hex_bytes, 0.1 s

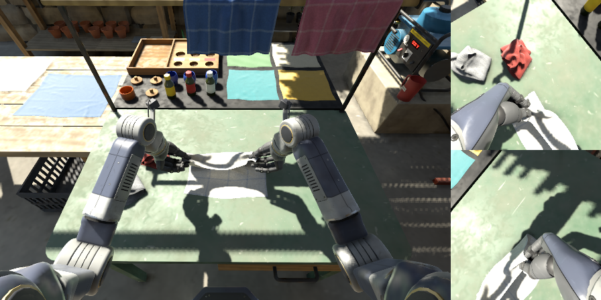R 92 587 427, -74 64 19, 67 71 21, 0, tips 16 42 124, 22 51 126, 6 46 125, -13 47 122, -28 49 109. L -125 587 428, 75 64 18, 67 -72 -21, 0, tips 14 -47 124, 22 -54 127, 3 -51 126, -13 -47 121, -28 -49 109. Base. Head 0 52. Camera 1494, 0 79 61, 100 0 0

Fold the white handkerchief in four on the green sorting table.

80281180B8067F480EFFF8008008008008008008008008008008008008008008008007EB8108007FB7FAFFF800800800800800800800800800800800800800800800800800800800800
